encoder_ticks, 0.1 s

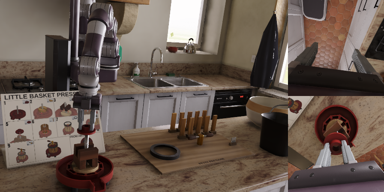R joints 121 50 9 78 0 43 -1, -189 -607 219, 0 0 -100, 87 -49 0, 31. L joints 60 -8 27 121 0 39 -60, 189 415 353, 0 0 -100, 0 100 0, 94. Torso joints 994. Base. Camera -546 -1574 623, 50 82 -26, 86 -50 10
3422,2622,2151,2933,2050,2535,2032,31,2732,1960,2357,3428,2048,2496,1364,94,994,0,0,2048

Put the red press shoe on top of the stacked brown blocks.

3418,2622,2156,2938,2045,2521,2039,0,2732,1960,2357,3428,2048,2496,1364,94,994,0,0,2048
